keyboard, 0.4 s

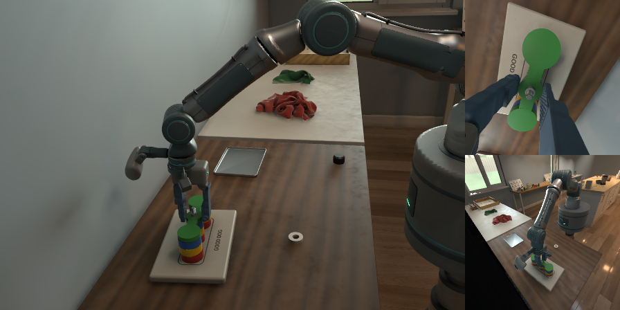R -154 626 915, -5 100 1, -99 -5 11, 41. Base. Camera 725, -3 45 89, 100 6 0

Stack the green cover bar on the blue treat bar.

> f1 z15
